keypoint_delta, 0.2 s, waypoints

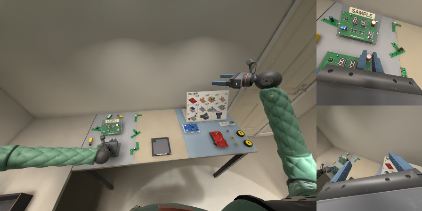R 362 307 574, -66 34 67, 72 1 70, 110. L -349 755 431, -9 58 81, 99 0 11, 16. Base. Camera 840, 0 67 74, 100 0 0

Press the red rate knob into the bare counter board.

R500500500500500500500500500 L495516488488500497520500502 B500500500
